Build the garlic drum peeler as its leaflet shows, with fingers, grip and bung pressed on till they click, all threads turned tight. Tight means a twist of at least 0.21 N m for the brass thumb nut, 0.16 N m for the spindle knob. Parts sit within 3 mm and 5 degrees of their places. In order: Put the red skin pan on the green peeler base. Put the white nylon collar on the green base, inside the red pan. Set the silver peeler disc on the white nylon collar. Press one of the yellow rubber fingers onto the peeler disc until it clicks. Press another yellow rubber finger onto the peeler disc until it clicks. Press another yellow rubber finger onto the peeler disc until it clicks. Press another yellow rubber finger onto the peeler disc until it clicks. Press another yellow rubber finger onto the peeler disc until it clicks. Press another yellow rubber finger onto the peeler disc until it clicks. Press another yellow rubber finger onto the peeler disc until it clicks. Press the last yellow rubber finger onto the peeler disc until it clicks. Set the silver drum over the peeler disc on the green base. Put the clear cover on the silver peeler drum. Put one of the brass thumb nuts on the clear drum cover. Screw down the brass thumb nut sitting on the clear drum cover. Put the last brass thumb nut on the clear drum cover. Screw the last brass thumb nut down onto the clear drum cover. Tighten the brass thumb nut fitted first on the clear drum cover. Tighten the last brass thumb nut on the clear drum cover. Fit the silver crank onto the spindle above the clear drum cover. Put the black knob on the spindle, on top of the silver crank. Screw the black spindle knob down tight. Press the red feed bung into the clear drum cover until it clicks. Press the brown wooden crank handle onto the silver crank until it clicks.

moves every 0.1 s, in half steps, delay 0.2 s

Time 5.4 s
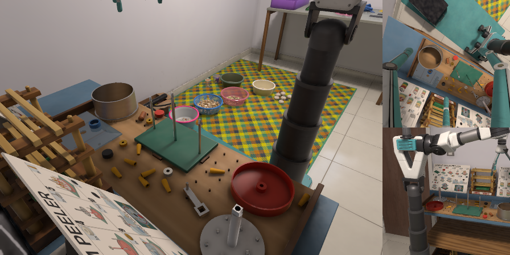C537 R453536470500600500575500434175t500404700i583548700m417548700e512454540

R551542414500516500500t500511500i490495500m510495500
R563554390500520500500t500511500i491495500m509495500
R570560378500524500500t500511500i491495500m509495500
R575562371500524500500t500511500i491494500m509494500
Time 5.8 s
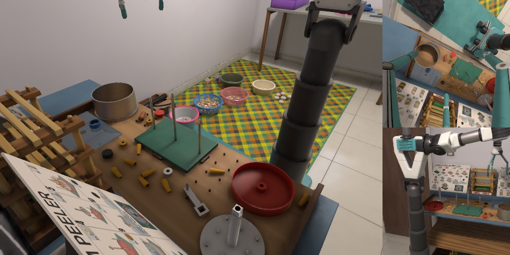C537 R458540461500600500571500430150t500418700i571541700m429541700e508457538

R575564368499524501500t500511500i491494500m509494500
R576564370499524501500t500511500i491494500m510494500
R575564368499526501500t500511500i490495500m510495500
R578564368500526500500t500511500i490495500m510495500
